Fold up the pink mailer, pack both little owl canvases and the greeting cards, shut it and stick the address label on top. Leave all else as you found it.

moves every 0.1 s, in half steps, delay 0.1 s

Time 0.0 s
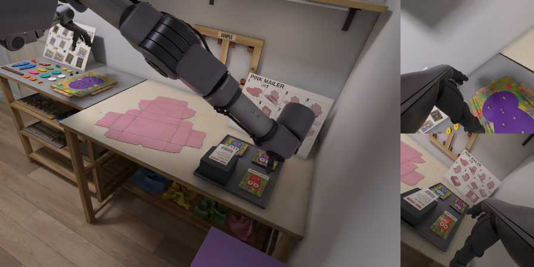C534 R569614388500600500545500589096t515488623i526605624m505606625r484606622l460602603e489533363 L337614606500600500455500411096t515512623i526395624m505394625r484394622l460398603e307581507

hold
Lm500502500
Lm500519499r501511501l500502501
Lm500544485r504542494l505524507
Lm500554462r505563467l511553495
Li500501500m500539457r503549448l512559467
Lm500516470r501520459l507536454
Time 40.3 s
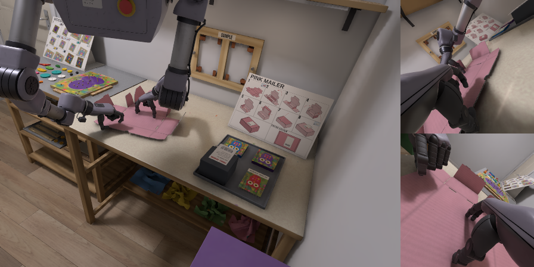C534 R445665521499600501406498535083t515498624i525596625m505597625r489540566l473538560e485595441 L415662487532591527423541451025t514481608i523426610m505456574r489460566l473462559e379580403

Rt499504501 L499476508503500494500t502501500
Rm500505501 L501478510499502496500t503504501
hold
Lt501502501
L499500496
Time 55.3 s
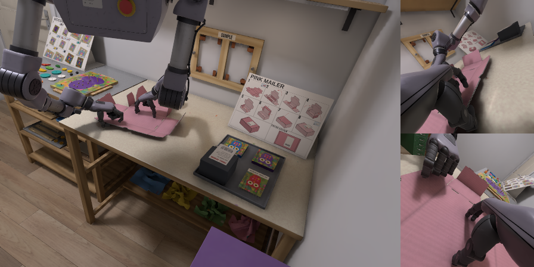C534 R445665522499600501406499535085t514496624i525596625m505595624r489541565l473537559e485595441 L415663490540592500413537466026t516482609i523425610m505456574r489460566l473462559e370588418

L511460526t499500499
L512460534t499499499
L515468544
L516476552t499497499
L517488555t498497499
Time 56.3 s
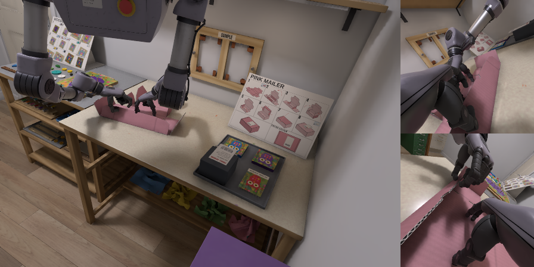C534 R445665522499600501406499535085t514496624i525596625m505595624r489541565l473537559e485595441 L421656510540592500414537466026t516482608i523425610m505456574r489460566l473462559e374594433

L508520517t498497500
hold
L499494490t496497501
L496480471
L489476456t496498501
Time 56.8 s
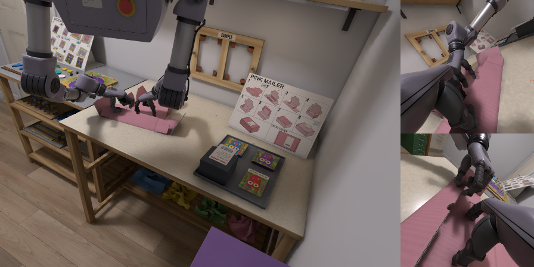C534 R445665522499600501406499535085t514496624i525596625m505595624r489541565l473537559e485595441 L421656511539592500413537466024t514480608i523425610m505456574r489460566l473462559e374594433

L486480448t498500501
L485490444
L484498437t500501501
L483504441t501501500
L484506448t502502500
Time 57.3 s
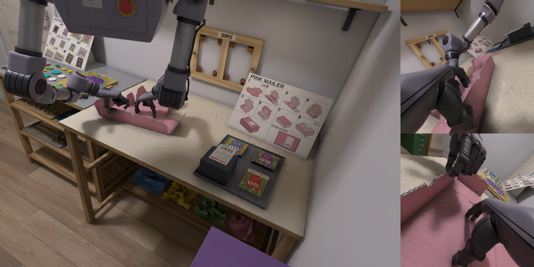C534 R445665522499600501406499535085t514496624i525596625m505595624r489541565l473537559e485595441 L418653499539592500414537466024t513480609i523425610m505456574r489460566l473462559e369589420

L490504467
L498502486
hold
hold
Li500499502
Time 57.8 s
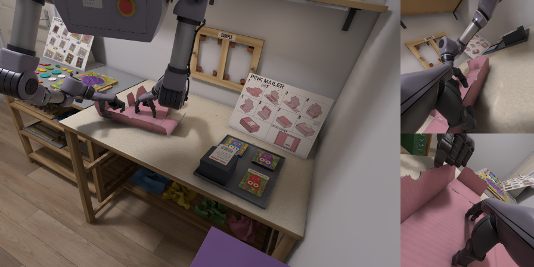C534 R445665522499600501406499535085t514496624i525596625m505595624r489541565l473537559e485595441 L416654493540592500413537467025t515481609i523425610m505456574r489460566l473462559e368587417

Lt500505507i500493509m500499511
Lt500515514i501481515m500486535
Lt500525513i502476512m500463546
Lt501523506i502481504m500443535
Lt501514501i501492500m500453515
Li500496499m500474502
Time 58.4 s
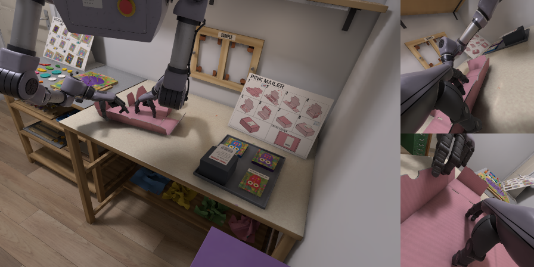C534 R445665522499600501406499535085t514496624i525596625m505595624r489541565l473537559e485595441 L416654493540592500413537467094t515510624i526397625m505403626r489460566l473462559e368587417

Lt500503499m500490499
hold
Li500499500
hold
hold
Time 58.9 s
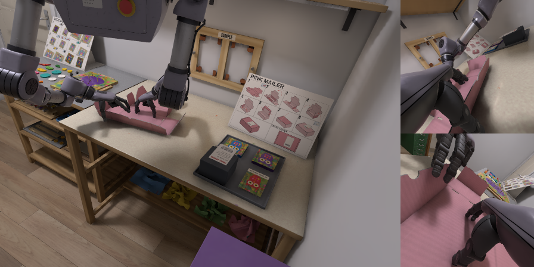C534 R445665522499600501406499535085t514496624i525596625m505595624r489541565l473537559e485595441 L416654493540592500413537467096t515512623i526395624m505394625r489460566l473462559e368587417

L487496492504506499500t500490502i500503501m500504500
L473490487511512495500i499507501m500506500
L456484480515520492500i499507501m500506500
L450482480517524490500i500505500m500506500
L457492489515528492500t500497500i500501500m500503500
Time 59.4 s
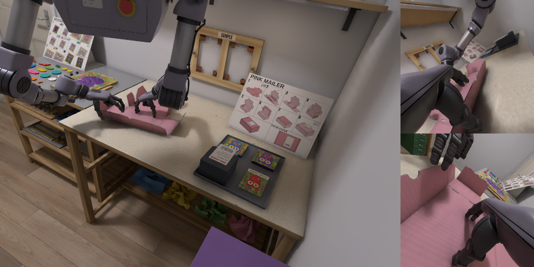C534 R445665522499600501406499535085t514496624i525596625m505595624r489541565l473537559e485595441 L408651491544590504412544482086t515503625i525402626m505401625r489460566l473462559e360585418

L470506498509532491500t500486501i500505501m500506501r500500498l500500499
L485516510505532493500t500499500i500501500m500502500r500500499l500500501
L492520513500530496500t500504499m500501500r500500501l500500501
L499518512498524498500r500500501
L501512510498518498500
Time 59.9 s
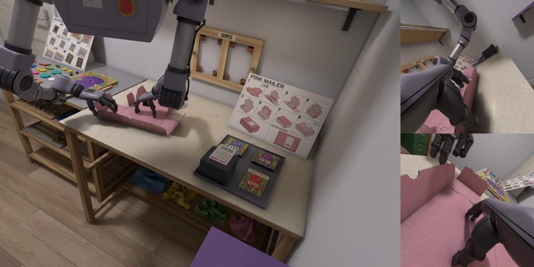C534 R445665522499600501406499535085t514496624i525596625m505595624r489541565l473537559e485595441 L404654493550587496414550507082t515501624i525404626m505404625r489460566l473462560e358589431

L501500520t500501500
L504486535
L508480547
L516478550
L526482548
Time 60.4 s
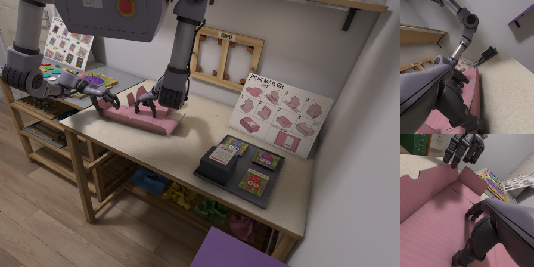C534 R445665522499600501406499535085t514496624i525596625m505595624r489541565l473537559e485595441 L406651503550587494414550510083t516502624i525404626m505404625r489460566l473462560e360592440

L535484545
L543488530
L547488514t498499501
L551490498t498498501
L550492486
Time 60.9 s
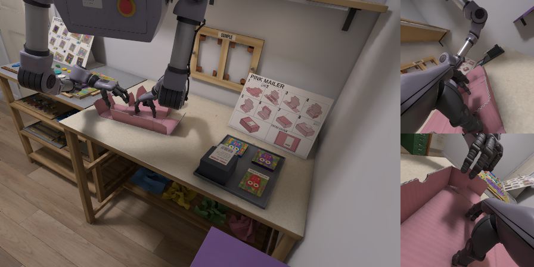C534 R445665522499600501406499535085t514496624i525596625m505595624r489541565l473537559e485595441 L417647510550587494414550510086t515505624i525404626m505404625r489460566l473462560e368595445

L546498473t499496500
L539502465t499496500
L532506458t500496500
L521506460
L501502492
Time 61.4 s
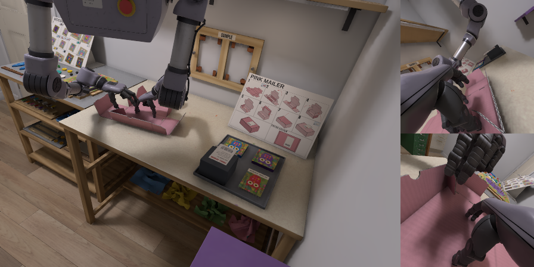C534 R445665522499600501406499535085t514496624i525596625m505595624r489541565l473537559e485595441 L426647502550587494414550510082t514502624i525404626m505404625r489460566l473462560e375595437

L481496522t501498500
L463494536
L452498528t502500500
L444504515t501501500
L445508501t501502500
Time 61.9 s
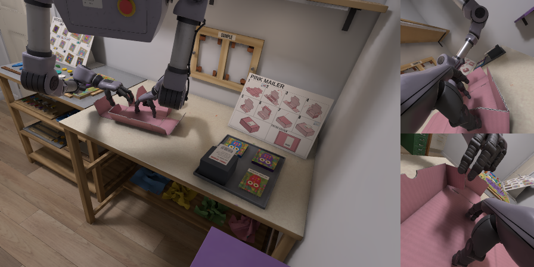C534 R445665522499600501406499535085t514496624i525596625m505595624r489541565l473537559e485595441 L416647509550586494414550510081t515500624i525404626m505404625r489460566l473462560e368595444

L464508496t500502500
hold
hold
hold
hold
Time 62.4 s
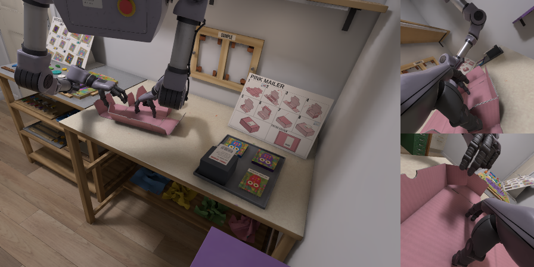C534 R445665522499600501406499535085t514496624i525596625m505595624r489541565l473537559e485595441 L412648509550586494414550510083t515502624i525404626m505404625r489460566l473462560e364594444

L481498488500492498500t500502500i500499500m500498500
L459494477501484494500t500505500i500496500m500495500
L434492467499476492500t500508499i500496500m500492500
L423492474499468490500t500508499i501495500m500492500
L410498497501464488500i501494499
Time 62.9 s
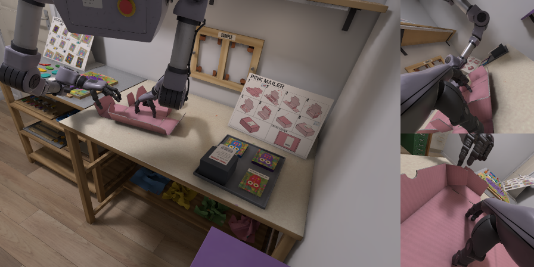C534 R445665522499600501406499535085t514496624i525596625m505595624r489541565l473537559e485595441 L398645505555583504417556493096t515512623i526397625m505395625r489460566l473462560e354589434

L406508527501466488500m500497500
L420518557501468490500
L444526574501472492500
L492536580502482496500
L537540575
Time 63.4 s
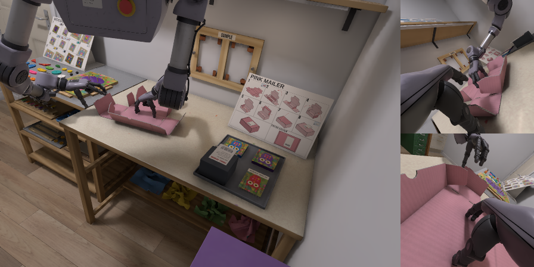C534 R445665522499600501406499535085t514496624i525596625m505595624r489541565l473537559e485595441 L385651522559579519425562476096t515512623i526395625m505394625r489460566l473462560e350589443

L565538542500502500500
L569530509500508502500
L560520485
L546510484500504500500
L534504484
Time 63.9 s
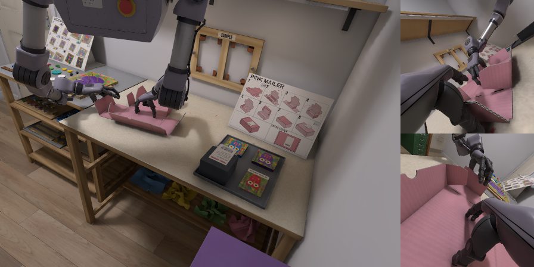C534 R445665522499600501406499535085t514496624i525596625m505595624r489541565l473537559e485595441 L399657524559579517424562479096t515513623i526395625m505394625r489460566l473462560e361593449

L524502487
L517502490
L513502492t503496502
L511498493
L509490493t505492503
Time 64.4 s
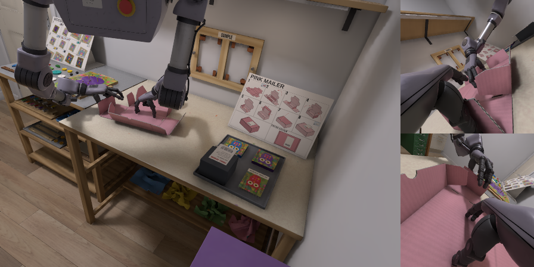C534 R445665522499600501406499534085t514495624i525595626m505595624r489541565l473537559e485595441 L402656523559579516423561480096t512518620i526395625m505394625r489460566l473462560e363594447

L509478491499508496500t506491504
L509470491499516494500t506489504
L515464490501522492500t507488505
L522460489499526492500
L528460487499528490500t506487505
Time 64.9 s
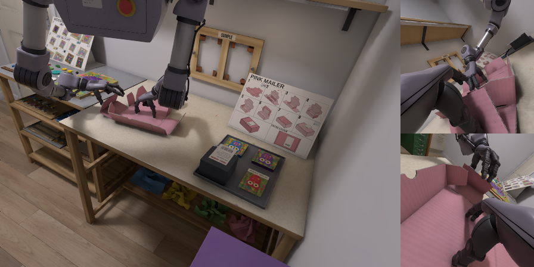C534 R445665522499600501406499535085t514495624i525595626m505595624r489541565l473537559e485595441 L404648522563577508423563492096t515518621i526395625m505394625r489460566l473462560e361594449

L534462486499528490500t505485505
L540466485500528488500t503484505
L544472483498530488500t502484505
L549480482497530490500t500484505
L553486482497528492500t497487503
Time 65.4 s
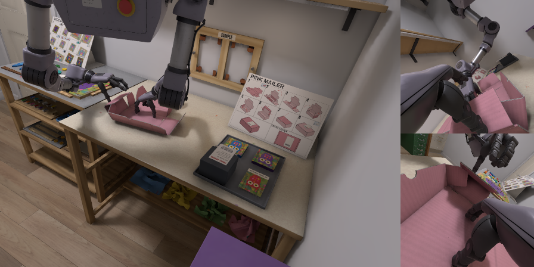C534 R444665522499600501406499535085t514495624i525595626m505594624r489541565l473537559e485595441 L413639518566574490427567511096t522508625i526395625m505394625r489460566l473462560e366595455

L555494483499518492500t495492502
L541496481499506494500t494499500
L490504467499494496500t495502499
L442512450500486496500t496504499
L426520430500478498500t498506498
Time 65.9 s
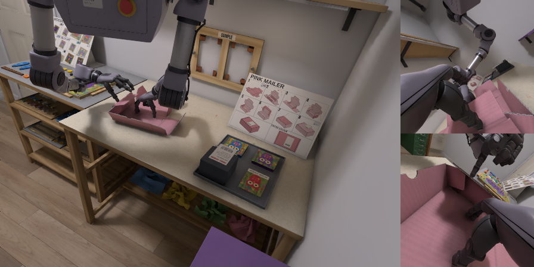C534 R445665522499600501406499534085t514496624i525596625m505595624r489541565l473537559e485595441 L413638510568572490429569511094t513503625i526395625m505394625r489460566l473462560e367595451

L440528416498472500500t500508498
L469528413498470498500t501506498
L498526419500472500500t502505499
L540534438499474508500
L571536463498476514500
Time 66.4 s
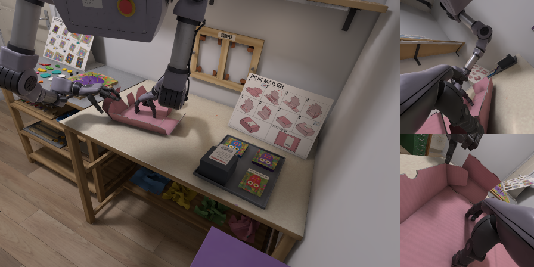C534 R445665522499600501406499535085t514495624i525595626m505595624r489541565l473537559e485595441 L410645493567574505426567494096t514513623i526395625m505394625r489460566l473462560e362589425

L575514499498480516500t501500500
L558490523498484514500
L541480543499486512500
L531484544499490510500
L512492514499494506500
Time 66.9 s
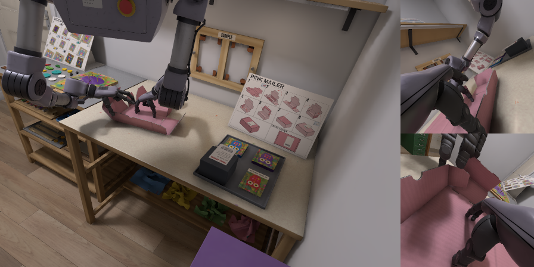C534 R445665522499600501406499535085t514496624i525596625m505595624r489541565l473537559e485595441 L424645501556582513420557482096t516514622i526395625m505393625r489460566l473462560e373590421

L495502475t499498501
L484506448
L483504443
L489502460
hold
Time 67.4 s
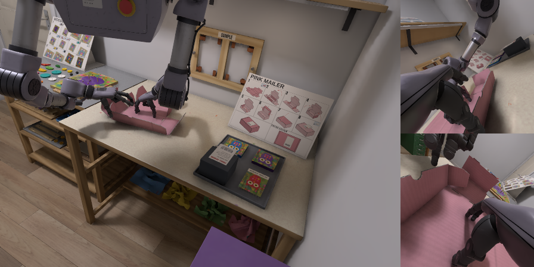C534 R445665522499600501406499535085t514496624i525596625m505595624r489541565l473537559e485595441 L422646491556582513420557481096t515512623i526395625m505394625r489460566l473462560e371586414

hold
R506522485
R506512485
R506500485
R504490486
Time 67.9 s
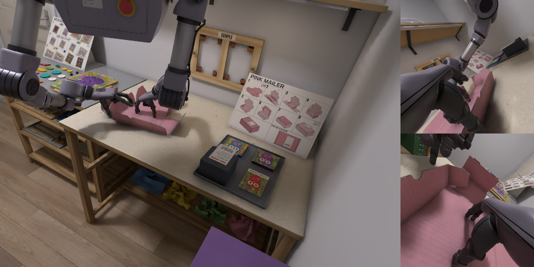C534 R445665521499600501406499534083t515498624i525596626m505597625r489541565l473537559e485595440 L422646491556582513420557481096t515512623i526395625m505393625r489460566l473462560e371586414

R501490494
Rt500499500r500499501l500500501
R500500500m500501500
Rr500500501
R502500500
R506500503 L504502502 B499502500
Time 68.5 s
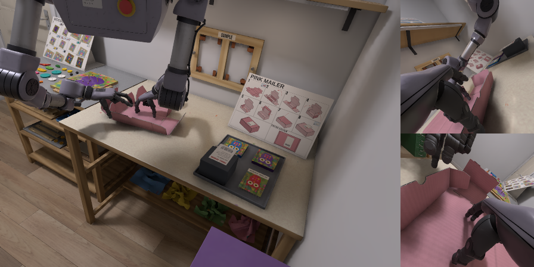C534 R445663520500600500406500534084t515497624i525595626m505596625r489540566l473537559e485595440 L422645491556582513420557481096t515512623i526395625m505394625r489460566l473462560e371586414

R509500507 L509502505 B497505500
R513502510 L515502510 B495508500
R519502510 L519500512 B494510500
R523502513 L521500513 B493511500
R522500515 L521500513 B493511500
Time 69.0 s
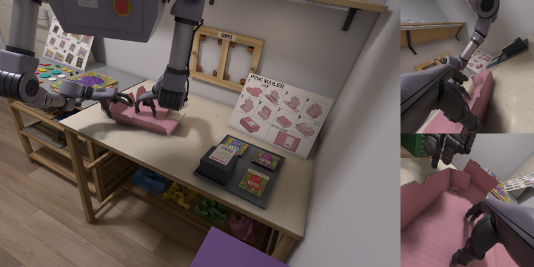C534 R446663520500600500406500534084t515497624i525595626m505596625r489540566l473537559e484596440 L422646491556582513420557481096t515512623i526395625m505393625r489460566l473462560e371587413

R519500512 L519502512 B493510500
R515500510 L517500510 B494508500
R511502507 L511500505 B496505500
R506502503
L502500502
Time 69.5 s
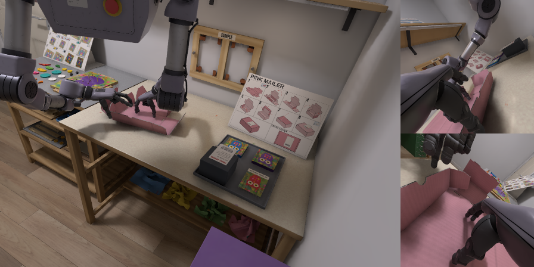C534 R445664520500600500406500534084t515497624i525595626m505596625r489540566l473537559e484596439 L421646490556582513420557481096t515512623i526395625m505393625r489460566l473462560e370588412

hold
hold
hold
R500500500t500502500i500499500m500499500 L498482502500504504500t500497501i500502501m500502500
Rt500505500i500495500m500495500 L495464507499510508500t500494501i499505501m500505500
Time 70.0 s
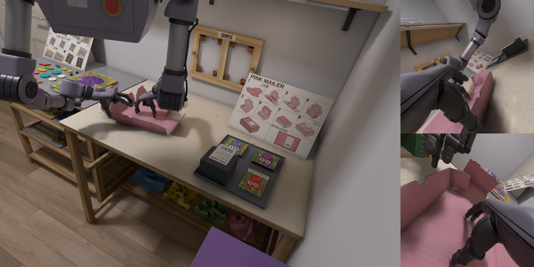C534 R446663520500600500406500534083t515498624i525595626m505596625r489540566l473537559e484596439 L422644490555582513420557482096t515511623i526396625m505394625r489460566l473462560e370588412

Rt500509500i499492500m500492500 L492454515499518512500t500491501i499509501m500508500
R500498500t500510500i499490500m500490500 L495456526499522512500t500490500i499510500m500510500
R502484502t500511500i499490500m500489500 L499468536498524514500t500490500i499510500m500511500
R508466503t500511500i499490500m500489500 L503486543498526514500t500489500i499509500m500511500
R525448507500504500500t500511500i499490500m500489500 L506502551500528512500t500489500i499510500m500511500
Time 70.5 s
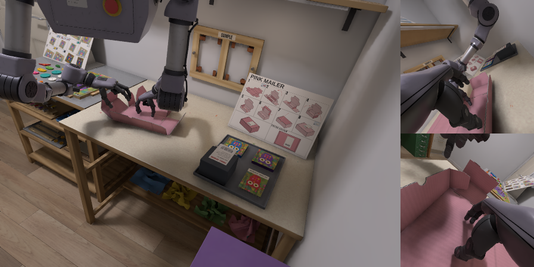C534 R446660520500600500406500534053t515513624i524581626m505581626r489540566l473537559e484596439 L420636497546589502411546498070t515496624i524411626m505409625r489460566l473462560e367592423

R545436512500508500500t500510500i499489500m500489500 L511512556500526512500t500494500i499508500m500510500
R566434518496510501500t500508500i500495500m500495500 L517522557500524514500t500496500i500503500m500505500
R580440524491510505500t500503500i500496500m500496500 L520532553502522518500t499500500m500501500
R575458528482504512500t500499500 L525544541503516523500t500491499i500504499m500503499r500500499l500500499
R563474526472498517500t500505499i500495499m500495499r500500499l500500499 L527554530503510527500t499500500i500501500m500501500r500500501
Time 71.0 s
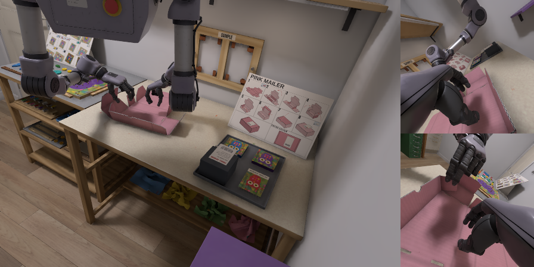C534 R462645525496600494408499540033t515522624i523570626m505570626r489540566l473537559e502596443 L424643510532594495407533517054t515487624i524419626m505418625r489460566l473462560e375597444

R549488524467494520500t500502500i500499500m500499500l500501500 L524562519504504529500t500497500i500502500m500502500r500500501
R537494523467492520500t500501500i500501500m500501500l500500501 L521564513506500529500t500502500i500499500
R536496521467490520500l500500501 L516566504507500527500l500500501
R536498521467492520500m500501500r500500501 L512560503507500525500
R534512520469492518500 L506550503505500521500
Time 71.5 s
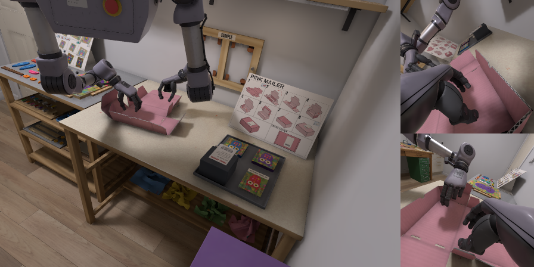C534 R472642529480591464407493535031t515524624i523570625m505570625r489540566l473538560e511593464 L428660514508600498402508520052t515487624i524419625m505420625r489460567l473462560e385597448

R530530518472492517500 L504540500504500517500m500499500
R519546512480494512500 L500526498503500510500
R507554505491498505500 L502518498501500506500
R502552500496500501500 L500518496501500504500
R502536498 L498522498
